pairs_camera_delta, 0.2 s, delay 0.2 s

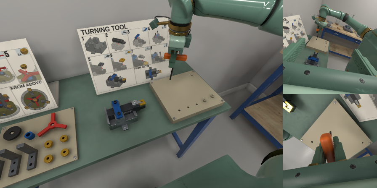R 120 -124 520, 0 65 76, 20 -75 63, 17. L -334 -34 196, 91 -27 31, 41 61 -67, 110. Base. Head -21 50. Camera 482, 0 -64 -76

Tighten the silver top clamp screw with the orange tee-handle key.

R: position x=-69 y=+40 z=-33 rotation rx=-0.3 ry=-16.6 rz=-19.5 grip=-17 | L: position x=+0 y=+0 z=+0 | base forward=+0 left=+0 turn_left=+0.0
